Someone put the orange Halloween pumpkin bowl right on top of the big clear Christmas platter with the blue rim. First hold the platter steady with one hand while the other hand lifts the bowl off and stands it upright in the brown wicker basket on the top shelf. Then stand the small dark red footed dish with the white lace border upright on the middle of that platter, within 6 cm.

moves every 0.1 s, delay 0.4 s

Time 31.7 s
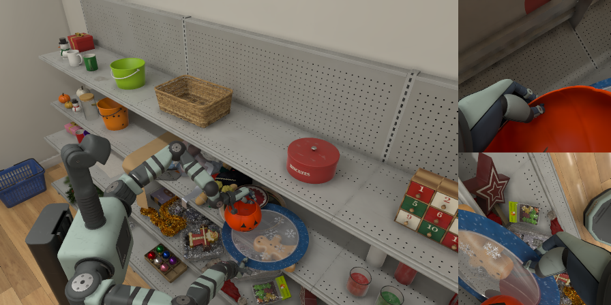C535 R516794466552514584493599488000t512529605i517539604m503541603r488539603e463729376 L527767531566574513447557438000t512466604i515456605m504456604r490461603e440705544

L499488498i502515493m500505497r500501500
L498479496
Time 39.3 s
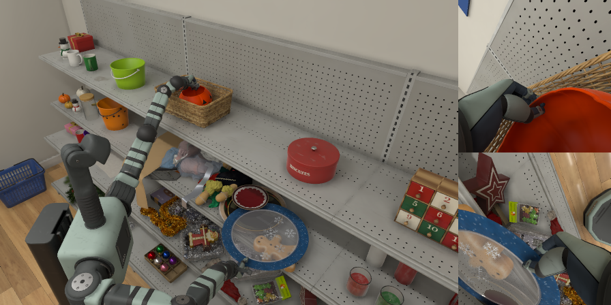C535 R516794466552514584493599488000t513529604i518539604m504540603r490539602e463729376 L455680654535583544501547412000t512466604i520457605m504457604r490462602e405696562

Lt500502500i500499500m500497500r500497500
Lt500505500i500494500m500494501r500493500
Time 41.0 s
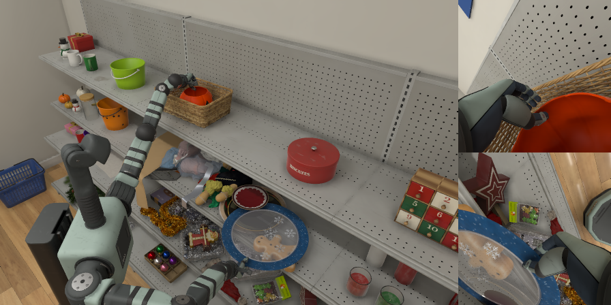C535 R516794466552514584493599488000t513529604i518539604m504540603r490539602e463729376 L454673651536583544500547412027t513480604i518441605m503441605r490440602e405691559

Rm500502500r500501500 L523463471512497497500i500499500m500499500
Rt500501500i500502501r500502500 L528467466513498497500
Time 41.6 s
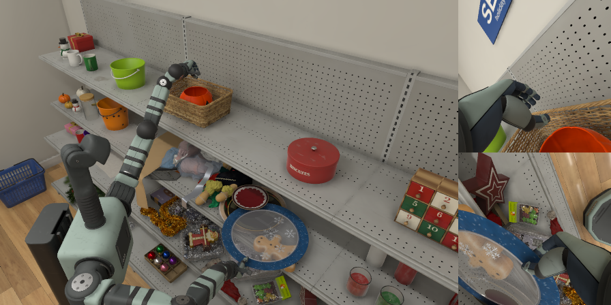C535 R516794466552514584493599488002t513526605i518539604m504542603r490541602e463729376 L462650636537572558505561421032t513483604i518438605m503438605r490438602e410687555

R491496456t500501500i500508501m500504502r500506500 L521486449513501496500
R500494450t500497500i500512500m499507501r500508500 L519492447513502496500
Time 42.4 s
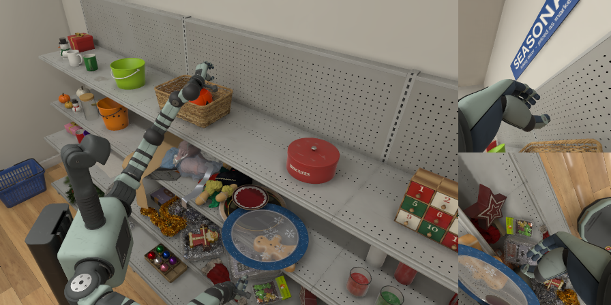C535 R515791437552514584493599488017t513522605i517552605m503552605r490553602e454725353 L481638595546540579513585449032t513483604i518438605m503438605r490438602e414697560

Rt500489500i500511500m500511500r500511500 L504512447508508499500
R499499499t500493500 L502514448507508499500
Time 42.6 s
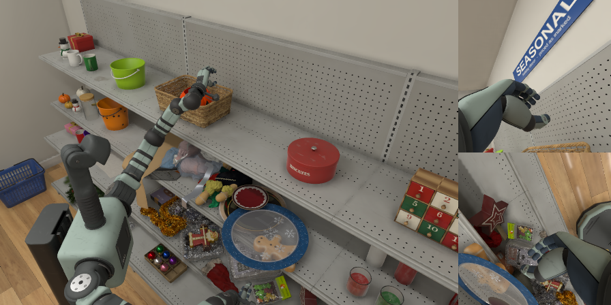C535 R517790430552514584493599488021t513521604i517554605m503555605r490555602e451724349 L484639583550532580513589456032t513483604i518438605m503438605r490438602e415699560

Rt500497500 L502515448507509500500
L501517448507510501500
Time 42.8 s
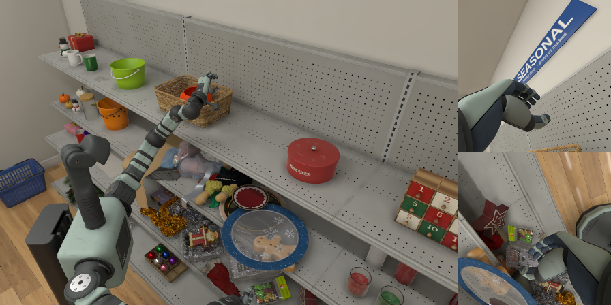C535 R518789427552514584493599489035t513514604i517562605m503562605r489562602e450724347 L486642569556524579512592463032t513483604i518438605m503438605r490438602e415700560

Rt500502500 L501519448506511502500
L500523450505511503500
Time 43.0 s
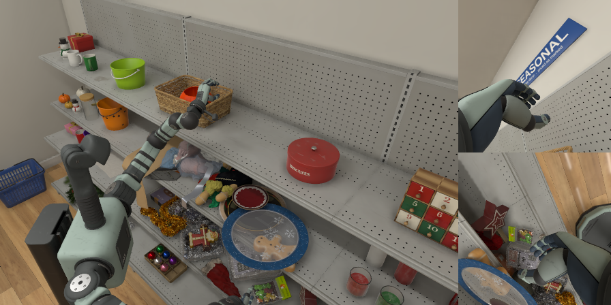C535 R518789427552514584493599488045t513510605i517567605m503567605r489567602e450723347 L486645557561520577510594467032t513483604i518438605m503438605r490438602e417702560

Rt500501500 L500526453505511504500e511508496
L501529456504512506500
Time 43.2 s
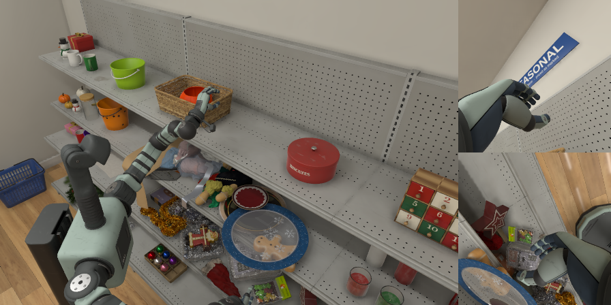C535 R518789427552514584493599488045t513510604i517567605m503568605r489568602e450723347 L487649546567517572507596472032t513483604i518438605m503438605r490438602e420704560

L502532458503512507500
L504535461503512508500
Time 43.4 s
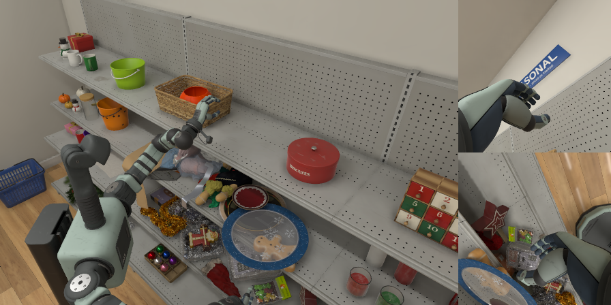C535 R518789427552514584493599488044t513511604i517567605m503568605r489568602e450723347 L487655535573516567502597475032t513483604i518438605m503438605r490438602e423707559

L506537464502512509500
L508540468500512510500
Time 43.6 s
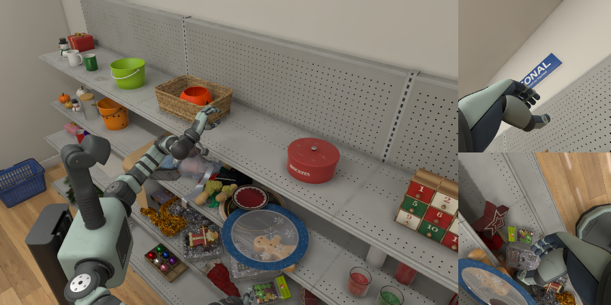C535 R518789427552514584493599488044t513511604i517567605m503568605r489568602e450724347 L487660527577517562497597477032t513483604i518438605m503438605r490438602e425709558

L510543471500511511500
L512544476499510512500
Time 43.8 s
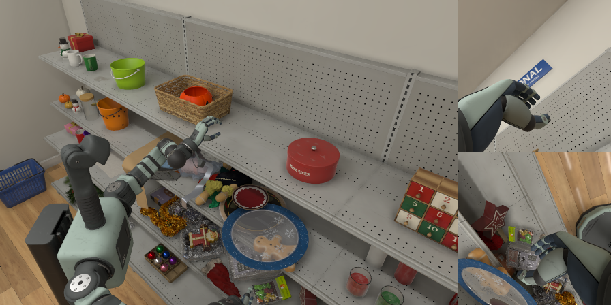C535 R518789427552514584493599488044t513511604i517567605m503568605r489568602e450723347 L489668519581520555490597480032t513483604i518438605m503438605r490438602e428712557

L513546480498510513500
L513548483498509514500
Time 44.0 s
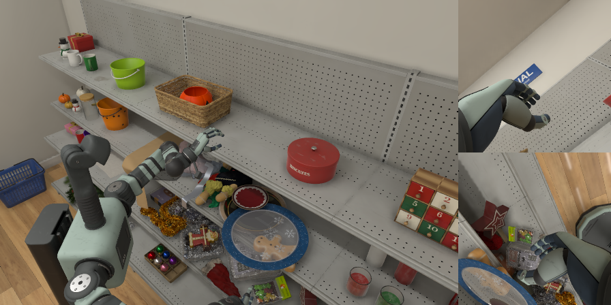C535 R518789427552514584493599488044t513511604i517567605m503568605r489568602e450723347 L491679510584528546478596483032t513483604i518438605m503438605r490438602e431715556

L512549487498508514500e504527497
L509550493497508513500e497530501
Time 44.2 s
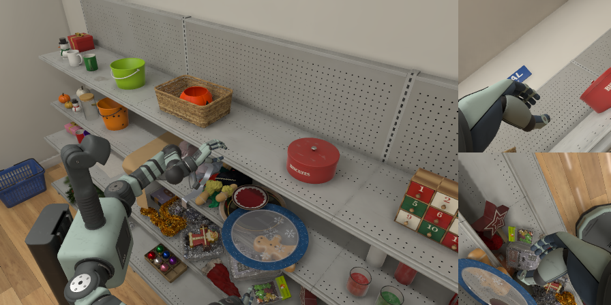C535 R518789427552514584493599488044t513511604i517567605m503568605r489568602e450723347 L494689504584536540468593484032t513483604i518438605m503438605r490438602e433719555

L508551499497507512500e491529506
L506551508497505511500e483526510
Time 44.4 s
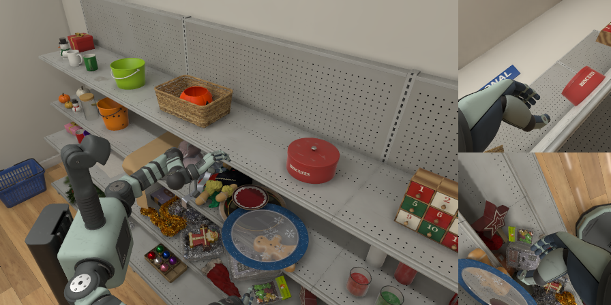C535 R518789427552514584493599488044t513511604i517567605m503568605r489568602e450724347 L497698501583543535460590485032t513483604i518438605m503438605r490438602e434724554

L505550516497504510500e476522514
L503548524497503508500e469517517
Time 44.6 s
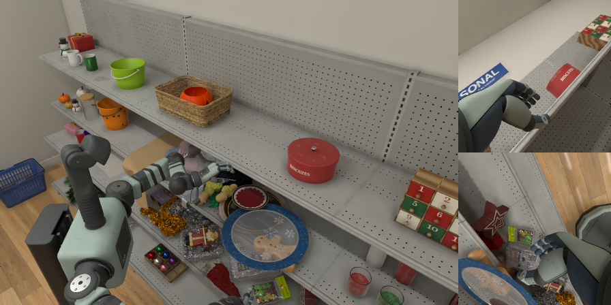C535 R518789427552514584493599488044t513511604i517567605m503568605r489568602e450724347 L499712499579554528448584486032t513483604i518438605m503438605r490438602e434730554

L501543528497502505500e466513516
L499530523e472504513
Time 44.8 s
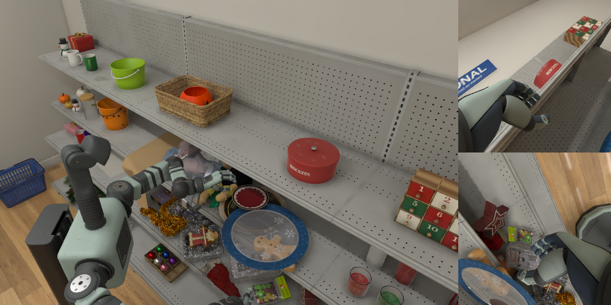C535 R518789427552514584493599488044t513511604i517567605m503568605r489568602e450723347 L501721500577559525442580486032t513483604i518438605m503438605r490438602e431736557

L498518516499500501500e481496509
L498514511e486491507
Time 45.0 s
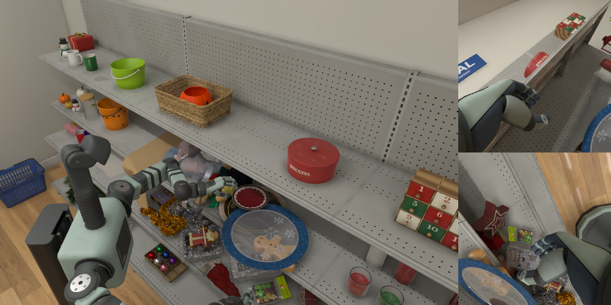C535 R518789427552514584493599488044t513511604i517567605m503568605r489568602e450723347 L502732505573565522437576486032t513483604i518438605m503438605r490438602e424740560

L498513511e488483507
L498513511499500501500e493480505
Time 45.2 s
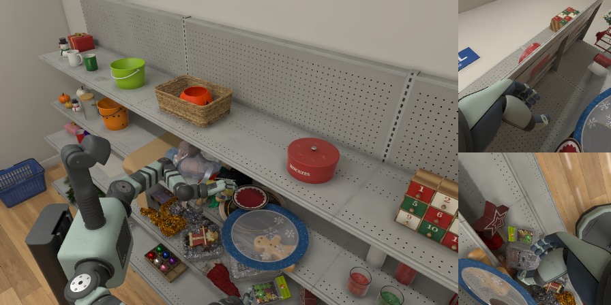C535 R518789427552514584493599488044t513511604i517567605m503568605r489568602e450724347 L502740512572566520435575486032t513483604i518438605m503438605r490438602e417741564

L497514512e497482503
L495517516499499500500e501489501
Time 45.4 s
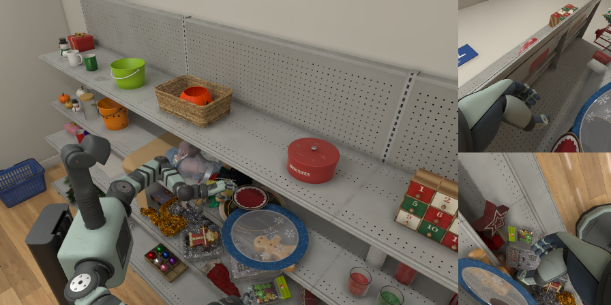C535 R518789427552514584493599488044t513511604i517567605m503568605r489568602e450723347 L502743514572567520435574485032t513483604i518438605m503438605r490438602e414738566

L494519519500498499500e501499499
L493520520
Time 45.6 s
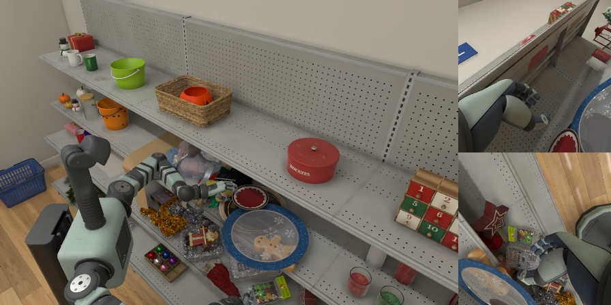C535 R518789427552514584493599489044t513511604i517567605m503568605r489568602e450723347 L502745516571568519434574485032t513483604i518438605m503438605r490438602e412734567

L491523523500498499500
L487529530500497497500
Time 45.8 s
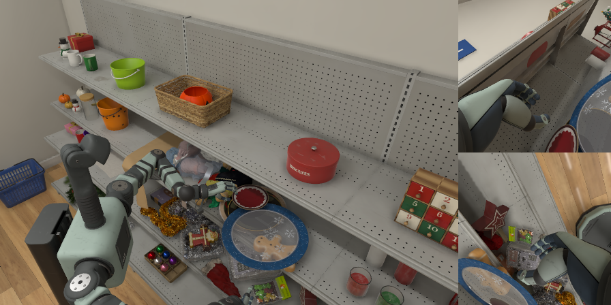C535 R518789427552514584493599488044t513511604i517567605m503568605r489568602e450723347 L501750521571568519434574484032t513483604i518438605m503438605r490438602e411731567

L483533534500496496500
L481532533501496496500
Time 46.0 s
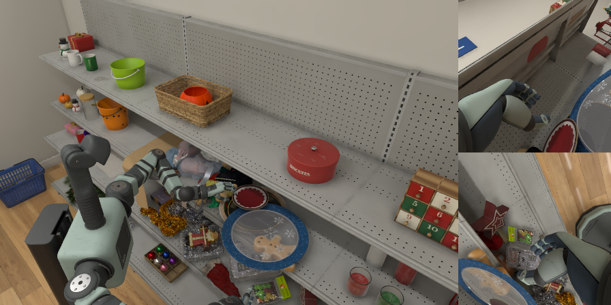C535 R518789427552514584493599488044t513511604i517567605m503568605r489568602e450724347 L500754526571567520435574484032t513483604i518438605m503438605r490438602e409732568

L482527528501496497500
L487520520501497497500
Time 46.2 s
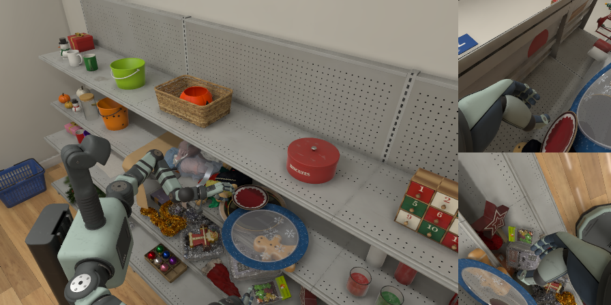C535 R518789427552514584493599488044t513511604i517567605m503568605r489568602e450724347 L498759531572566521437575482032t513483604i518438605m503438605r490438602e406734569

L491512512
hold
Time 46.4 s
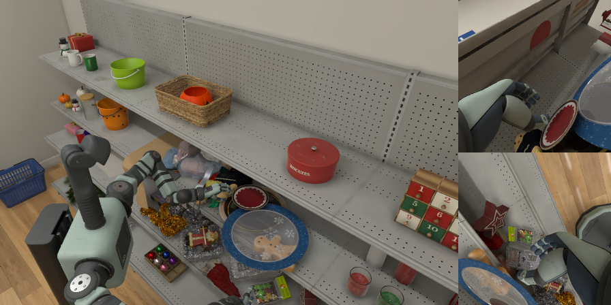C535 R518789427552514584493599488044t513511604i517567605m503568605r489568602e450724347 L494766539573564524439577481032t513483604i518438605m503438605r490438602e403736569

L498500500
hold
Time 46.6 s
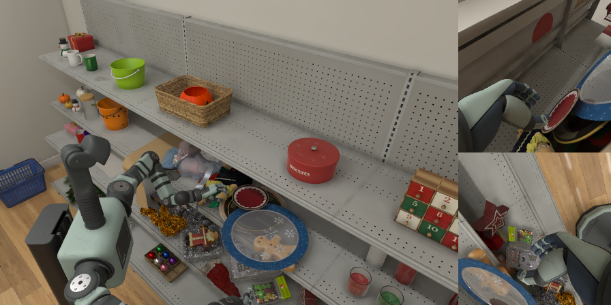C535 R518789427552514584493599488044t513511604i517567605m503568605r489568602e450724347 L491771544574562526442579480032t513483604i518438605m503438605r490438602e401737569

hold
hold
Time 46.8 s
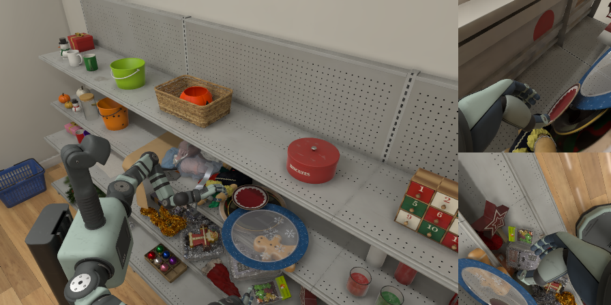C535 R518789427552514584493599488044t513511604i517567605m503568605r489568602e450724347 L490773545574561526442579480032t513483604i518438605m503438605r490438602e401737570

hold
L499499500
hold
L499499500
hold
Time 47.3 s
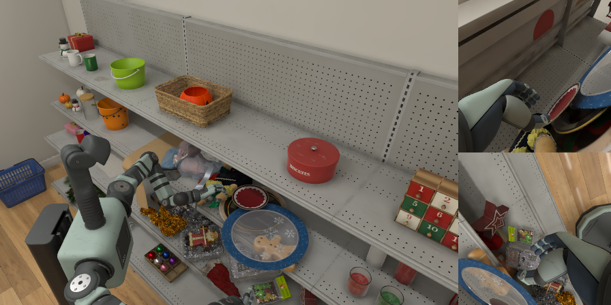C535 R518789427552514584493599488044t513511604i517567605m503568605r489568602e450724347 L490773545574562526442579480032t513483604i518438605m503438605r490438602e401737570

hold
L504506501501500497500
L510513503502500493500e518515494
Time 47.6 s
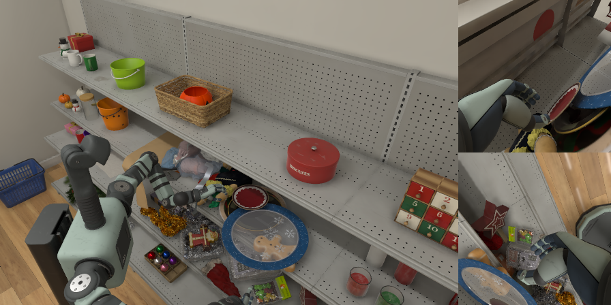C535 R518789427552514584493599488044t513511604i517567605m503568605r489568602e450724347 L491773545574562526442579480032t513483604i518438605m503438605r490438602e400737570

L516520504504501490500e521526490
L520523505504501490500e516532488
L521518507503501492500e510527490
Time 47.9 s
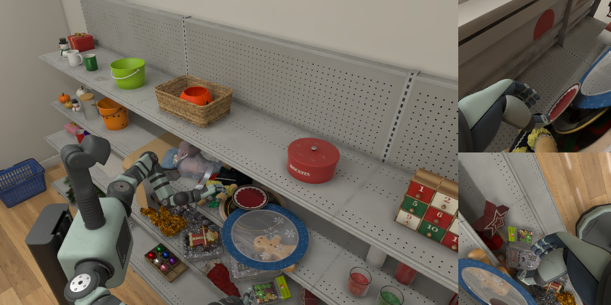C535 R518789427552514584493599488044t513511604i517567605m503568605r489568602e450724347 L491773546575560527443580480032t513483604i518438605m503438605r490438602e402737569

L520512508e508517492
L518508506e508509494
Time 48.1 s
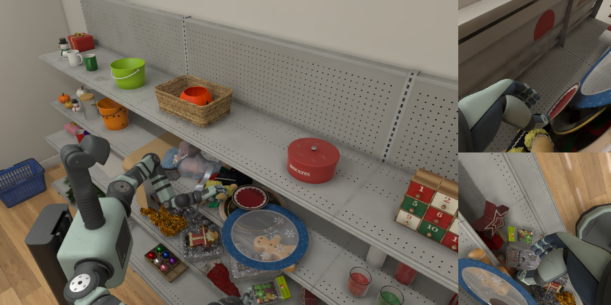C535 R518789427552514584493599488044t513511604i517567605m503568605r489568602e450724347 L495778547580554527449584482032t513483604i518438605m503438605r490438602e406743567

L516506505t500499500i500501500m500502500r500502500
L515505505t500496500i500504500m500505500r500505500
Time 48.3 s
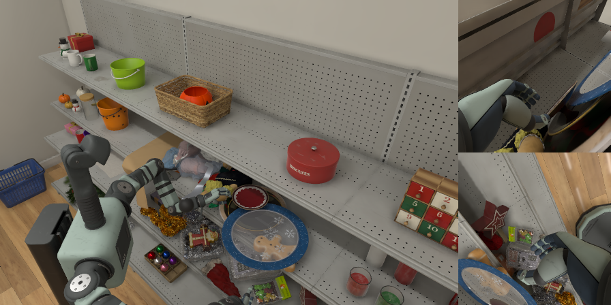C535 R518789427552514584493599488044t513511604i517567605m503568605r489568602e450724347 L500782548583548528455588485032t513483604i518438605m503438605r490438602e408749565

L514503504
L508501502t499500500i499500500m500501500
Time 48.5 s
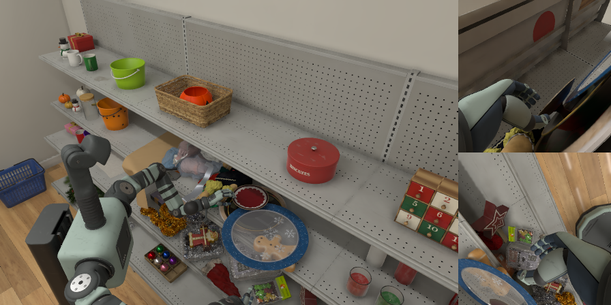C535 R518789427552514584493599488044t513511604i517567605m503568605r489568602e450723347 L505784550584547528455588485032t513483604i518438605m503438605r490438602e410751564

Lt500492498i499504499m500503499
Lt500500501i500501500m500501500
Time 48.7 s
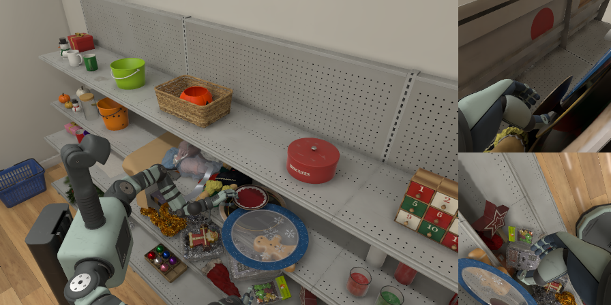C535 R518789427552514584493599488044t513511604i517567605m503568605r489568602e450723347 L508786551584547528455588485029t513482604i518439605m503440605r490440602e412752563

Lt500497500i500504500m500503500r500502500
Lt500498501i500503501m500505500r500505500
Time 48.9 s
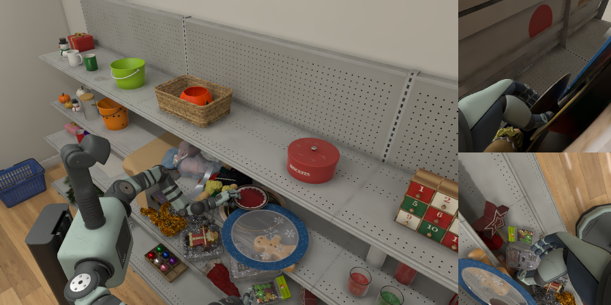C535 R518789427552514584493599488044t513511604i517567605m503568605r489568602e450723347 L511786552583547528455588485025t513480604i518441605m503442605r490443602e413752562

Lt500496500i500504500r500506500
Lt500496500i500505500m500505500r500506500
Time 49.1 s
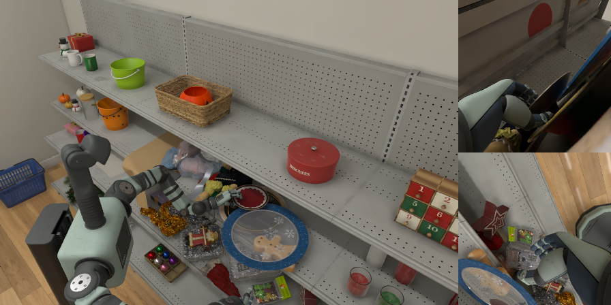C535 R518789427552514584493599488044t513511604i517567605m503568605r489568602e450723347 L510786552583547528455588485021t513476604i517443605m503443605r490443602e413752562

L499499499500500499500t500496500i500505500m500505500r500506500
Lt500496500i500505500m500505500r500506500
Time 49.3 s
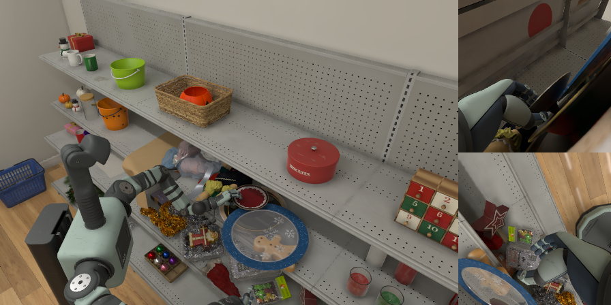C535 R518789427552514584493599488044t513511604i517567605m503568605r489568602e450723347 L510786552583547528455588485021t513477604i517444605m503444605r490444602e413752562

Lt500496500i500505500m500505500r500506500
Lt500496500i500505500m500505500r500505500
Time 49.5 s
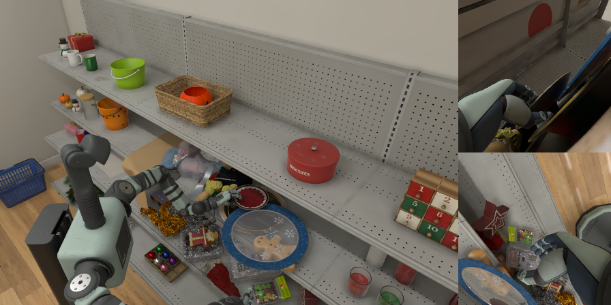C535 R518789427552514584493599488044t513511604i517567605m503568605r489568602e450723347 L510786552583547528455588485014t513474604i517447605m503448605r490449602e413752562

Lt500495500i500505500m500505500
Lt499500500i500506500
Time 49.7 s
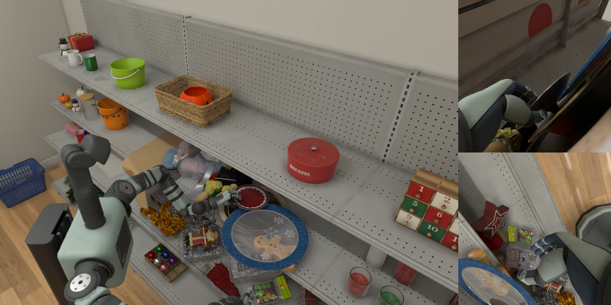C535 R518789427552514584493599488044t513511604i517567605m503568605r489568602e450723347 L510786552584547528456588485008t513472604i517450605m503451605r490452603e413752562

Lt501488495i500506497m501503498r500503498
L499499500t503476488i499512493m501505496r501505498
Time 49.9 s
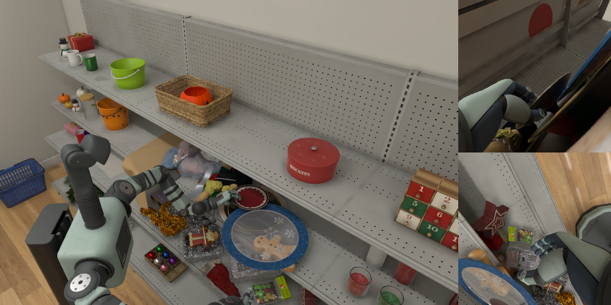C535 R518789427552514584493599488044t513511604i517567605m503568605r489568602e450723347 L510786552584547528456588485005t513471605i517452605m503454605r490455603e413752562

Lt504468482i499515491m501508495r501506497
Lt504470484r501505498
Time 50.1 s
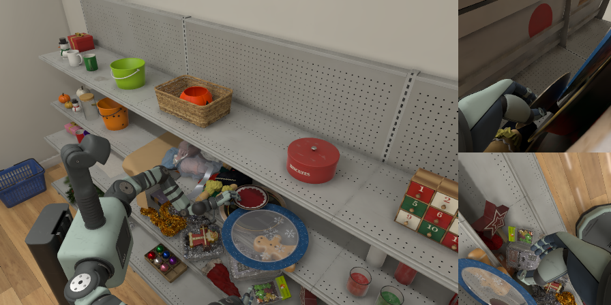C535 R518789427552514584493599488044t513511604i517567605m503568605r489568602e450723347 L510786552584547528456588485001t513470605i517455606m503456606r489456603e413752562

hold
Li500516492
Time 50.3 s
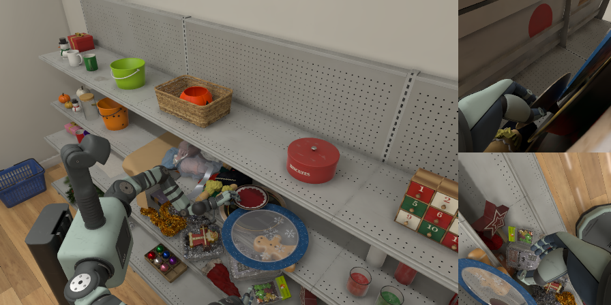C535 R518789427552514584493599488044t513511604i517567605m503568605r489568602e450723347 L510786552584547528456588485000t513469604i518457605m503457605r489457602e413752562

hold
hold
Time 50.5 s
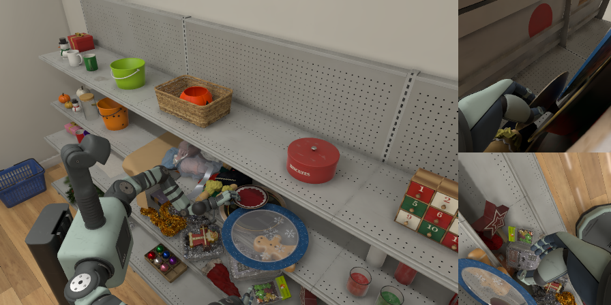C535 R518789427552514584493599488044t513511604i517567605m503568605r489568602e450723347 L511786552584547528456588485000t513467604i516457604m504457604r490457602e413752562

hold
hold
L499496499503501501500
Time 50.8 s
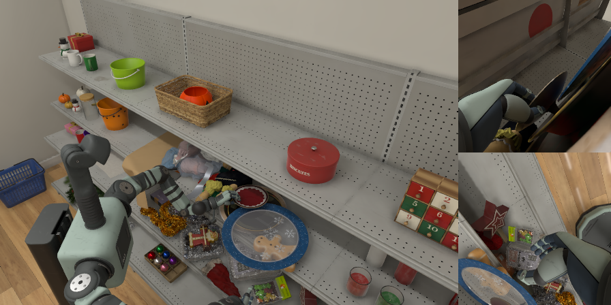C535 R518789427552514584493599488044t513511604i517567605m503568605r489568602e450723347 L510786552584547528456588485000t513467604i517457604m504457604r490457602e413752562

L499492500506503502500
L500487501509505503500
L500484501512507503500
L501483501514508503500t502473485i500518491
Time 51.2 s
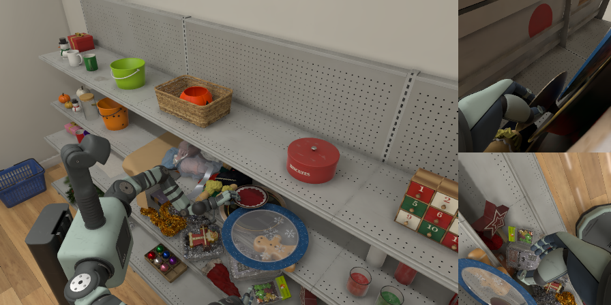C535 R518789427552514584493599488044t513511604i517567605m503568605r489568602e450723347 L511786552584547528456588486000t513467604i517457604m504457604r490457602e413752562

L502483502514507503500
L502483502512506503500i500520489m500508495
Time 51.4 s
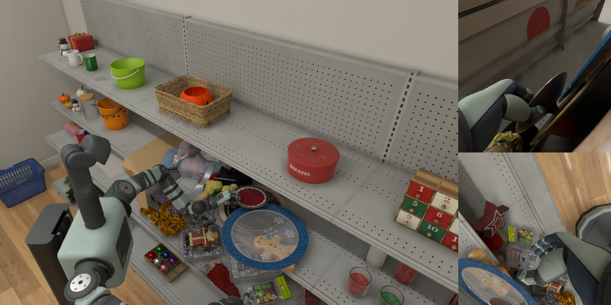C535 R518789427552514584493599488044t513511604i517567605m503568605r489568602e450723347 L511784552584547529454588492000t514466604i517456605m504457604r490458602e411749564

L502481502510505502500
L501472500506503499500
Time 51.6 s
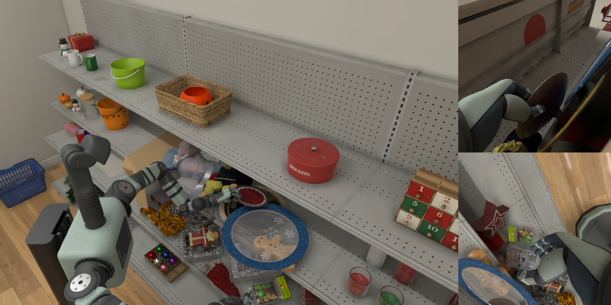C535 R518789427552514584493599488044t513511604i517567605m503568605r489568602e450723347 L511780552584545529451587507000t514465603i516455605m504458604r490459602e409745566

L500464495502501497500
L501462485499499496500
